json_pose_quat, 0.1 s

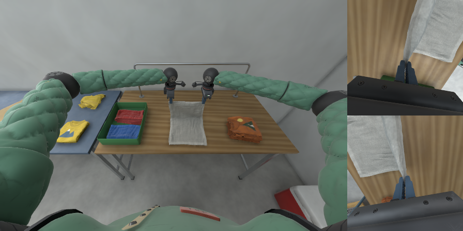R 791 -215 192, 7 1 -100, 100 1 7, 4. L 799 18 190, 7 0 -100, -100 0 -7, 5. Base. Head 0 46. Camera 147 -2 729, 69 0 -73, 0 -100 0
{"right": {"position": [0.791, -0.215, 0.192], "rotation": [0.023, 0.704, 0.710, 0.027], "gripper": 0.004}, "left": {"position": [0.799, 0.018, 0.190], "rotation": [0.026, -0.708, 0.705, -0.027], "gripper": 0.005}, "base": [0.000, 0.000, 0.000], "head": [0.000, 0.803]}

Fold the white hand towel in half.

{"right": {"position": [0.757, -0.215, 0.191], "rotation": [0.032, 0.703, 0.710, 0.037]}, "left": {"position": [0.765, 0.018, 0.188], "rotation": [0.034, -0.708, 0.705, -0.035], "gripper": 0.004}}
